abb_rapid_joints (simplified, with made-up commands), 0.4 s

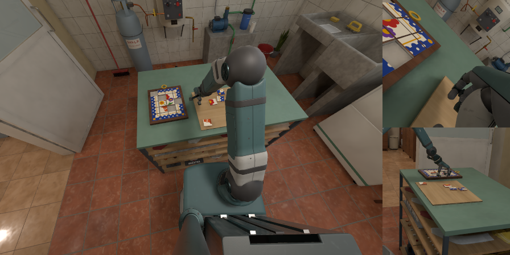R joints -11 35 111 -4 -2, 620 120 47, 2 -2 -100, 98 21 1, 30, tips 15 16 109, 16 78 111, 7 43 74. Torso joints 608. Base. Camera 7 172 723, 50 -1 -87, -2 -100 0
MoveAbsJ [-10.7,35.3,110.6,-3.8,-2.0], v10, fine, tool0;
g_MoveTo 30.0;
Set_thumb [15.5,15.7,109.5];
Set_index [15.6,77.8,110.7];
Set_middle [6.6,43.5,73.7];
Set_torso [607.6];
Set_base [0.0,0.0,0.0];

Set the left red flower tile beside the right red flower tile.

MoveAbsJ [-1.9,35.9,111.2,-5.3,-12.5], v300, fine, tool0;
g_MoveTo 32.1;
Set_thumb [15.4,14.2,108.6];
Set_index [15.6,80.0,109.6];
Set_middle [6.6,43.2,74.0];
